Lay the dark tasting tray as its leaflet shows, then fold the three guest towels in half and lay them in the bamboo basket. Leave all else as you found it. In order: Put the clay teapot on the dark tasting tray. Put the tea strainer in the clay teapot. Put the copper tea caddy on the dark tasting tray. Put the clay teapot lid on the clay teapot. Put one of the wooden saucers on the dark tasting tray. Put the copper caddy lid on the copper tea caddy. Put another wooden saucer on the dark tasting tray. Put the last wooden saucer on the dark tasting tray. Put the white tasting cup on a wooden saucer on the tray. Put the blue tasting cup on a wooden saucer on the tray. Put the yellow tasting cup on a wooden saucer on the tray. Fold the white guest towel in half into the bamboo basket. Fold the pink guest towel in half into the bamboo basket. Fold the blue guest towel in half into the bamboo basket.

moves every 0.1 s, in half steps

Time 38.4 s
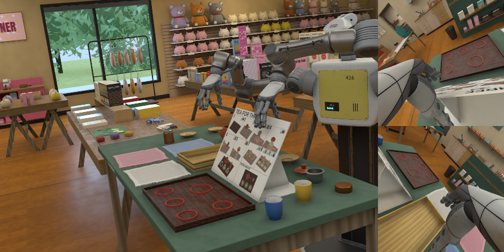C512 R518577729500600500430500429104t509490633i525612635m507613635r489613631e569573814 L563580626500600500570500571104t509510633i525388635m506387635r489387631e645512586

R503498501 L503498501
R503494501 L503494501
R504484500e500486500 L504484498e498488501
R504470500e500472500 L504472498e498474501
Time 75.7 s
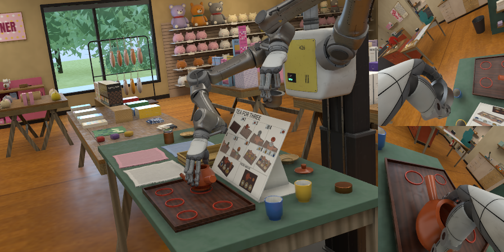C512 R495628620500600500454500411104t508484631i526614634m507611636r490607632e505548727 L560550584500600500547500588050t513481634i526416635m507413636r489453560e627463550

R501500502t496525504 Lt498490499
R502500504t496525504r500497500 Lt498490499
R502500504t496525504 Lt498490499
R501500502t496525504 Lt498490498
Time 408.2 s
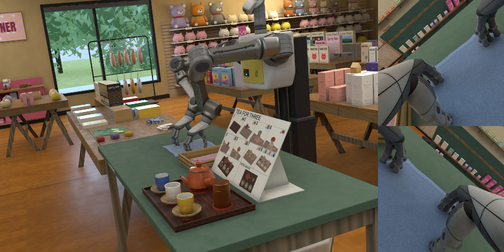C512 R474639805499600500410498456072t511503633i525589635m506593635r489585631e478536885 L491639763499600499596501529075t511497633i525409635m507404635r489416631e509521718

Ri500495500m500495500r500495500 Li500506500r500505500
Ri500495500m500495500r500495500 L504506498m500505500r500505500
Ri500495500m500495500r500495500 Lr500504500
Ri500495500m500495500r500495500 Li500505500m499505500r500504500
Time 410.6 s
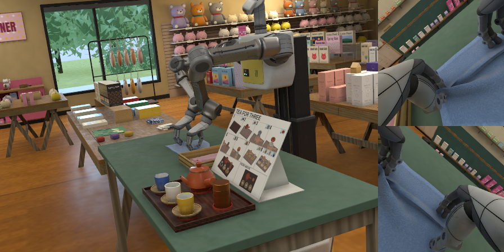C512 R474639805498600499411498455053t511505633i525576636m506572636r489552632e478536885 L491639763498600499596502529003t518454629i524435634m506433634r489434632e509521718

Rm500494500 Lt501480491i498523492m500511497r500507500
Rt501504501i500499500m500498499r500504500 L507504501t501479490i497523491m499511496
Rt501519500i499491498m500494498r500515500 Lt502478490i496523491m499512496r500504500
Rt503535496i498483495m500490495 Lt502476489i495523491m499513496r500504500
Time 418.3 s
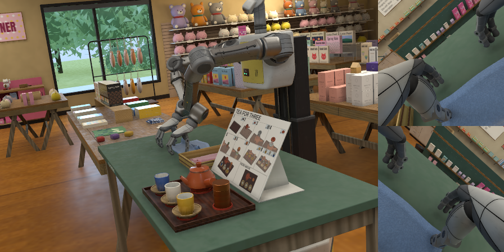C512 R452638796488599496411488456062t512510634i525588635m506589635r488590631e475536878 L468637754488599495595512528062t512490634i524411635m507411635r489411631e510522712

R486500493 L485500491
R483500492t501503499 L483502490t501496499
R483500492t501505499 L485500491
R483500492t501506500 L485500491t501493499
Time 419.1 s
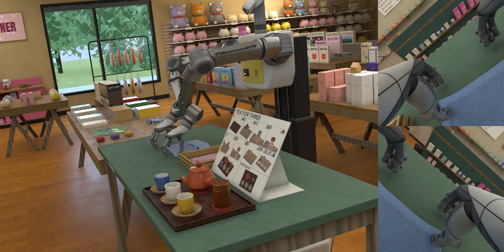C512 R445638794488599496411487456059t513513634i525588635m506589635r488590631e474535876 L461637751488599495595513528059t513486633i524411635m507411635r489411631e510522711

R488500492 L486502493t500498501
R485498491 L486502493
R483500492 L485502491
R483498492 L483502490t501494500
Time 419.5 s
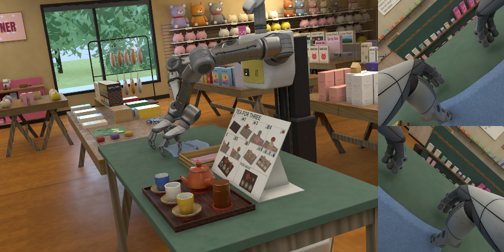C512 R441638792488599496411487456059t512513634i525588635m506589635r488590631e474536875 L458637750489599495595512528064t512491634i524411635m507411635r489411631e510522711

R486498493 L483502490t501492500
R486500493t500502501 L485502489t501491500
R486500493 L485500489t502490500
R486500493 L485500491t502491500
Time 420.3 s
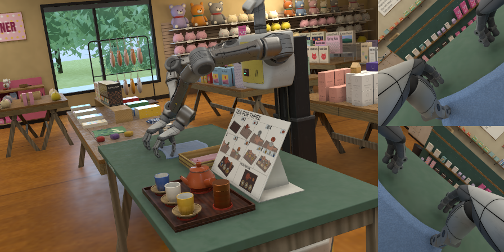C512 R434638790488599496411488456060t512512634i525588635m506589635r488590631e472536872 L451638747488599495595513528055t513483634i524411635m507411635r489411631e510523710

R486500493t501506499 L486498493t500499500
R486498493t501505500 L486498493t500500501
R491498495t501505500 L491500495t500501500
hold
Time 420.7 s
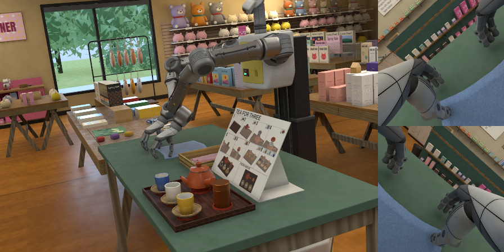C512 R432638789488599496411487456058t513515634i525588635m506589635r488590631e472536871 L448638746488599495595513528057t513485634i524411635m507411635r489411631e510523710

R502498499t500502500 Lt500501500
Lt500501500
R502496499t500503500i500498500m500499500r500499500 L504498498t500498500i500502500m500501500r500501500
R504484500502500499500t501505500i500495500m500495500r500495500 L506486499t501495500i500505500m500505500r500505500
R510470502501500497500t501508500i500492500m500492500r500492500 L512474502502500499500t501492500i500508500m500508500r500508500
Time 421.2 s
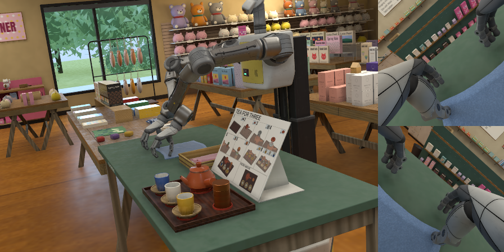C512 R432636789488599496411488456051t513519634i525585635m506586635r489587631e472535871 L449636746488599495595513528052t513482634i524414635m507414635r489414631e510523710

R527468508502500495500t501504500i500490500m500490500r500489500 L527470508503500497500t501491500i500510500m500511500r500510500
R545474513502500495500t500503500i500495500m500495500r500495500e501476513 L543474514502500495500t500497500i500504500m500505500r500505500
R554484520502500495500t500502500i500495500m500495500r500495500e503478518 L554484520502502495500t500498500i500504500m500505500r500505500
R558492523501500493500t500503500m500497500 L557494521503502492500t500499500i500501500m500501500
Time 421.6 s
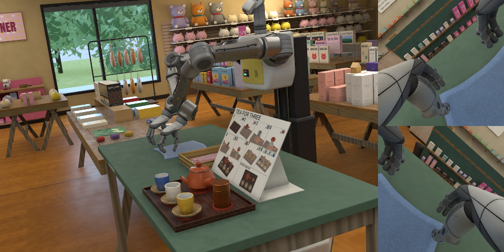C512 R440632792492600497411491456040t514522634i525578635m506579635r489579631e473529875 L456632749491600497596510528039t514477634i524421635m507421635r489421631e510517708

R558498523503502492500t500499500i499500500m501500500 L557496521t501486497i500508499m500505499
R560500522504502494500t500508498i499495499m500498499r500499500 L557498521502500495500t500499500i500501500m500501500
R560498522504502494500t500501500i500499500m500499500e506496515 L559498521501502493500t500494499i500503499m500503499
R560498522502500495500t500503500m500499500e506494515 L557498521503502492500t499506502i500498501m500499501
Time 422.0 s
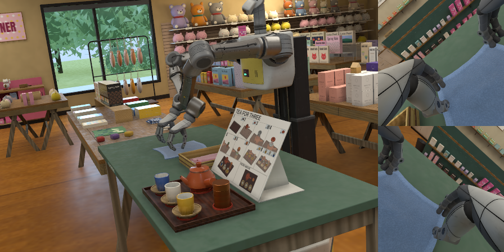C512 R452631797496600499410496457032t515527633i524574635m507576635r489577631e475529880 L468631754495600498596505527030t515471633i524425635m507425635r489424631e510516708

R556506519502500495500t500511498i500495499m500497499 L554508520
R549518518t500500501i500501500m500500501 L549518518500500496500t499504501
R534524514501500497500t499497501m500500501 L536524513
R521524508 L521524508
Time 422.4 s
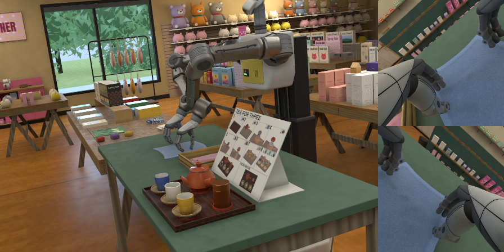C512 R463635801499600499410499457032t515527634i525575635m507576636r489577631e476532883 L479635758498600499596502527034t514474634i524424636m507424636r489424631e510518710

R512514502 L510514502
hold
R504498498 L504498498
hold
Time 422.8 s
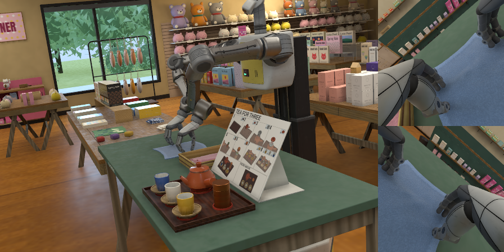C512 R464636801499600499410499457034t514526634i525575635m507576636r489577631e477533883 L479637759499600499596502527034t514475634i524424636m507424636r489424631e510520710

hold
hold
R502500499 L502500499
R502504499 L502504499
R504504498 L504506498
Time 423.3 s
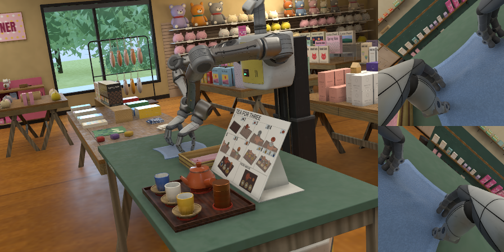C512 R464637801499600500410499457034t514526634i525575635m507576636r489577631e477534883 L479637759499600499596502527034t514475634i524424636m507424636r489424631e510521711

L504504498
R502498499 L502502499
R502500499 L502502499
hold
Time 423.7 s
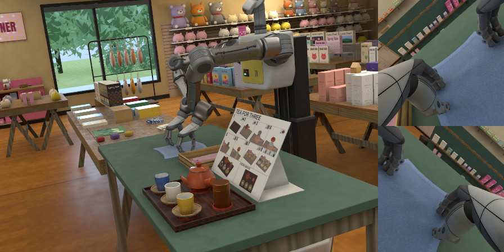C512 R464638801499600500410499457034t514526634i525575635m507576636r489577631e477534883 L479638759499600499596502527034t514475634i524424636m507424636r489424631e510522711

R502500499 L502502499
R502500499 Lm500500499
hold
R501500497 Li501500500
R502502499
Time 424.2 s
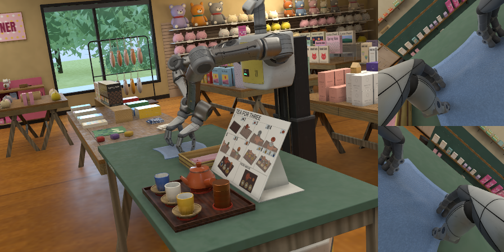C512 R464638801499600499410499457034t514526634i525575635m507576636r489577631e477535882 L479638759499600499596502527034t514475634i525424636m507424635r489424631e510522711

L502502499
Lt500499499
Lm499500500
Li500499499
hold
Lt500499500i500501500m500499501r500501500
R502500499 Lt500494499i500504500m500501500r500504500
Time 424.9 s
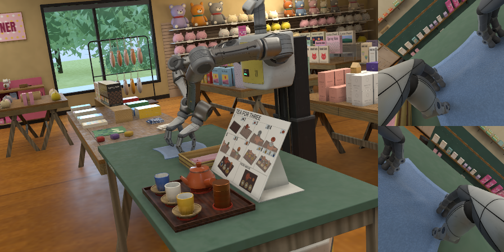C512 R464638801499600499410499457034t514526634i525575635m507576636r489577631e477535883 L479639759499600499596502527035t514475634i525424635m506424635r489424631e510522711

Rt500499499 L504502498t501487497i499508499m500503499r500505500
R502502499 Lt501481495i499511497m500505498
Lt501488497i499508498m500504499r500503500
L503502501t499498500i500503500r500503500
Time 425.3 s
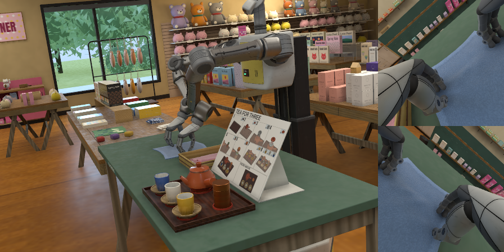C512 R463639801499600499410499457034t514525633i525575635m507576636r489577631e477535882 L479639758499600499596502527013t517459630i524434633m506427634r489429631e510522711

Rt500499500i500501500m500499499r500499500 Lt498505502i500498501m500501501r500503500
R502502499t500505500i500498500m500498499r500496500 L503502501t498507503i500498501r500503500
Rt501511498i499495499m500496499r500494500 Lt498506502
Rt501517497i499492499m500495499 Lt499505502r500502500
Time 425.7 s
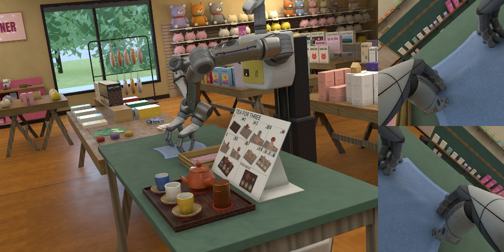C512 R463639801499600499410499457031t515527634i525574635m507574635r489573631e477535882 L479639759498600499596502527017t516464632i524434634m506428634r489432631e510522711

Rt501514497m500495499r500496500 Li501497502
Rt500504500i500496500r500497500 Lt499505502
Rt499498501m500497500r500496500 Lr500501500
Rt498495501i501500500 Li501498501m501501501r500502500
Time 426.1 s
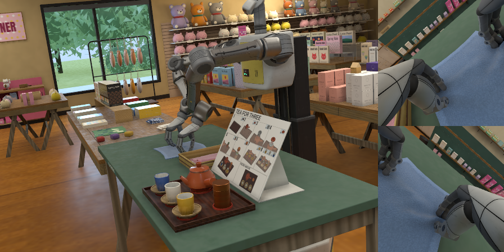C512 R463639801499600499410499457016t517538632i524569635m507570634r489568631e477536882 L479639759498600499596502527017t516464633i524434635m506428634r489434631e510522711

Rt499495501r500497500
Rt499504499i500495499m500496500r500498500 Lt500497499i500502499m500504500
R504502498t501518494i499488497m499492498 L504504500t501483494i499510497m500508498r500501500
Rt503531486i498481493m499489496 L504502500t503470487i498517493m500511496
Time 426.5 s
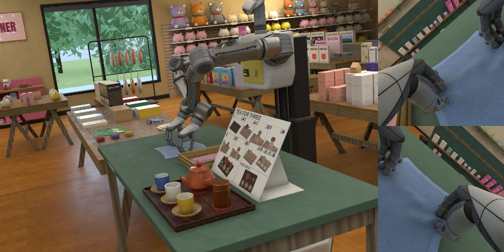C512 R463639801499600499410499457010t517540631i524565634m507568634r489565631e477536882 L479639759498600499596502527012t517461632i524436634m506430635r489436631e510522711

R504502500t503528487i498482493m499489496r500498500 Lt503469485i498518493m500512496r500501500
Rt502523489m500491497r500497500 L504502500t501479489i498514494m500509497r500502500
Rt502522489i498484494 Lt501482491m500506499r500503500
R504502498t502523488i497482493m500491497r500497500 L502502499t501483491i497516493m500504499r500503500
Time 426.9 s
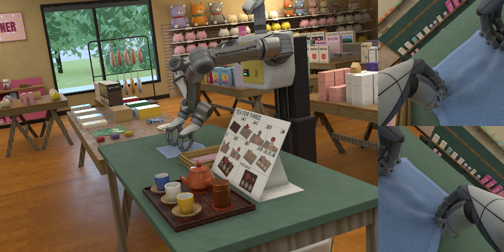C512 R463639801499600499410499457000t519548629i525563634m506563633r489563631e477536882 L480639759498600499596502527000t520446627i525440633m506442631r489437631e510522711

Rt502524488i497481493m500490497r500497500 Lt501482490i497518492m500504499r500504500
R502498499t502524487m500489496r500497500 L502498499t497514507i500497502m500496504r500502500
Rt502525487i498480492r500497500 Lt498511507i500500502m500498504r500505500
Rt503526486i498479491m499488495r500497500 Lm500500503r500505500
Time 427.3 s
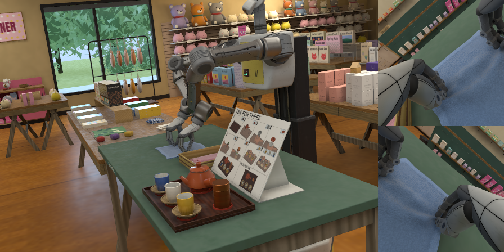C512 R463639801499600499410499457000t518548630i524562634m507561634r489559631e477536882 L480639759499600499596502527000t518453632i525440634m506441634r489441631e510522711

Rt503527486 Lt500501502i500502501m500502501r500505500
Rt503527486r500498500 Lt500499501i500503501m500503501r500505500
Rt503528485i491486493m499488495r500498500 Lt500498501i500504501m500504501
Rt503528485i491486494m499487495r500498500 Lt500497501i500505500m500505500
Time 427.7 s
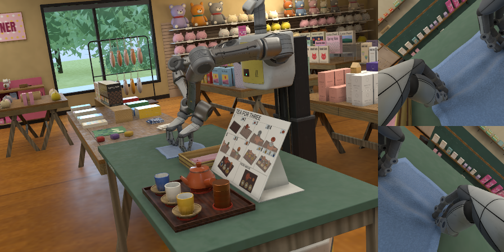C512 R463639801499600499410499457000t519549630i530557633m506561635r489556631e477536882 L479638759498600499596502527000t518454634i525443636m506444636r489448632e510522711

Rt503527486m499488495r500499500 Lt500502500i500499499m500498499r500494500
R502496499t499507497i499498499m501499499r500510502 L503500501t499507499i500492500m500493499r500490500
R503490501500502500500t494475505i500519502m501516501r500525503 L503496501502500499500t498512498i500488499m500487499r500491499
R502488499t492457506i500531502m501537501r500536501 L502494499t497517499i500485498m500484500r500492499
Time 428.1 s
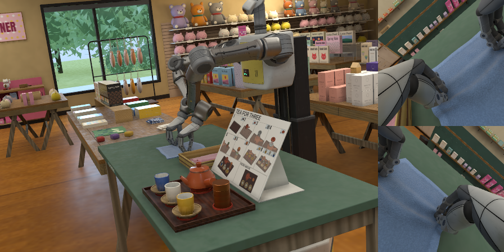C512 R464638801499600499410499457000t519553629i526563635m506563635r489566633e477535883 L479638759499600499596501527004t517458634i525438636m506439635r489440631e510522711

R502490499t492455505i501529501m500535500r500527499 L501492497t497519498i500483497r500490500
R502492499t495467500i499527498m500523499 L502492499t497516499i500488499m500491501r500489500
R502490499t498485499i499514499m500511499r500510498 L502492499t498509500i500492501m500492500r500488501
R502490499i498507499m500507499 L502490499t499506501i500494502m500491500r500488500
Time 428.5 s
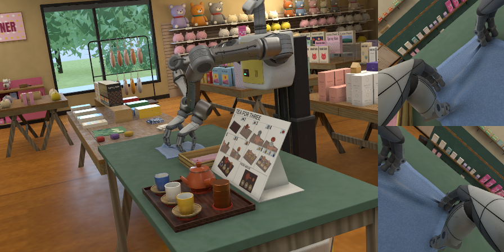C512 R464637801499600499410499457073t511507634i526595635m506597635r489593632e477534883 L479637759499600500596501527037t514477632i525422633m506426635r489429631e510521710

R502490499i499500500m500502500 L504490498t499506501i500493501m500490500r500487500
R502490499i500499500m500498500 L504492498t499508501i500491501m500489501r500487500
R502492499 L502494499t498510500i500490500m500489500r500487500
L502496499t498511500i500489500m500489500r500488500
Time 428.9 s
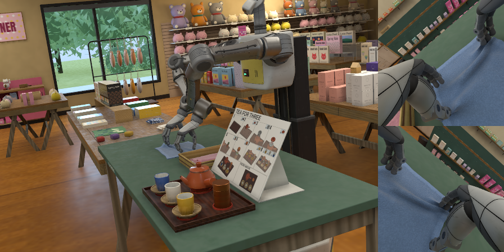C512 R463635801499600499410499457079t511504634i525598635m506599635r489599631e477533884 L479635759499600500596501527059t513487634i525411635m507411636r489411631e510519710

Lt498510500i500491500m500491500r500490500
Lt499506500m500494500
R504498498
hold
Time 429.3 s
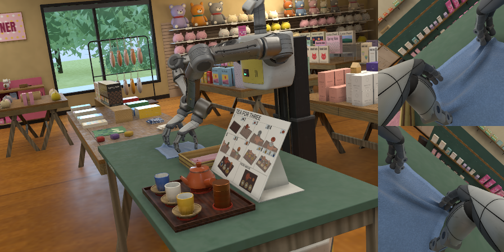C512 R464635801499600499409499457079t511504634i525598635m506599635r489599631e477533884 L479635759499600500596501527077t511496634i525402635m507402635r489401631e510519710

hold
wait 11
R498484496499500503500
R493472494500500504500
R480468489500500504500e494476496
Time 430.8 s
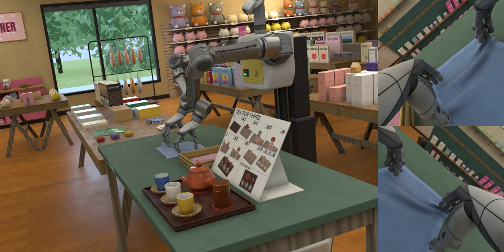C512 R462632801497600499409497458079t511504634i525598635m506599635r489599631e477532884 L479635759499600500596501527077t511496634i525402635m507402635r489401631e510519710

R467472484498498505500e493480488
R456482480498498505500e490486482
R453490477498500505500
R451494477498500505500
